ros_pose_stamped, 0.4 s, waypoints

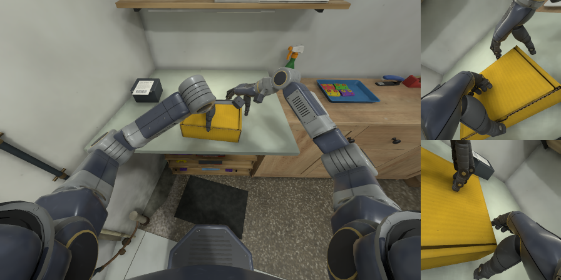R 636 -106 57, 11 14 -99, 61 78 17, 94, tips 15 -8 124, 21 101 125, 4 101 126, -12 101 122, -28 101 104. L 520 13 94, 6 0 -100, -99 9 -6, 78, tips 15 0 125, 21 -93 125, 4 -94 125, -13 -94 122, -27 -92 108. Base. Camera 108 1 506, 60 1 -80, 2 -100 0
right_pose: {position: {x: 0.6363, y: -0.1062, z: 0.0569}, orientation: {x: 0.325, y: 0.942, z: 0.082, w: 0.028}}
right_gripper: {position: 0.0940}
right_thumb: {thumb_x: 0.0152, thumb_y: -0.0078, thumb_z: 0.1241}
right_index: {index_x: 0.0208, index_y: 0.1011, index_z: 0.1254}
right_middle: {middle_x: 0.0036, middle_y: 0.1013, middle_z: 0.1257}
right_ring: {ring_x: -0.0124, ring_y: 0.1012, ring_z: 0.1219}
right_little: {little_x: -0.0279, little_y: 0.1007, little_z: 0.1040}
left_pose: {position: {x: 0.5195, y: 0.0126, z: 0.0942}, orientation: {x: -0.676, y: 0.737, z: -0.021, w: 0.020}}
left_gripper: {position: 0.0782}
left_thumb: {thumb_x: 0.0146, thumb_y: -0.0004, thumb_z: 0.1246}
left_index: {index_x: 0.0210, index_y: -0.0928, index_z: 0.1254}
left_middle: {middle_x: 0.0039, middle_y: -0.0944, middle_z: 0.1250}
left_ring: {ring_x: -0.0126, ring_y: -0.0938, ring_z: 0.1219}
left_little: {little_x: -0.0269, little_y: -0.0921, little_z: 0.1081}
base: {forward: 0.0000, left: 0.0000, turn_left: 0.000}

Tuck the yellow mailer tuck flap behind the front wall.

right_pose: {position: {x: 0.6364, y: -0.1062, z: 0.0568}, orientation: {x: 0.325, y: 0.942, z: 0.082, w: 0.028}}
right_gripper: {position: 0.0936}
right_thumb: {thumb_x: 0.0152, thumb_y: -0.0080, thumb_z: 0.1249}
right_index: {index_x: 0.0207, index_y: 0.1003, index_z: 0.1258}
right_middle: {middle_x: 0.0037, middle_y: 0.1015, middle_z: 0.1257}
right_ring: {ring_x: -0.0124, ring_y: 0.1014, ring_z: 0.1219}
right_little: {little_x: -0.0278, little_y: 0.1008, little_z: 0.1040}
left_pose: {position: {x: 0.5195, y: 0.0121, z: 0.0886}, orientation: {x: -0.676, y: 0.736, z: -0.020, w: 0.019}}
left_gripper: {position: 0.0761}
left_thumb: {thumb_x: 0.0146, thumb_y: -0.0005, thumb_z: 0.1246}
left_index: {index_x: 0.0210, index_y: -0.0929, index_z: 0.1259}
left_middle: {middle_x: 0.0039, middle_y: -0.0904, middle_z: 0.1250}
left_ring: {ring_x: -0.0125, ring_y: -0.0940, ring_z: 0.1219}
left_little: {little_x: -0.0281, little_y: -0.0954, little_z: 0.1068}
base: {forward: 0.0002, left: 0.0000, turn_left: 0.000}
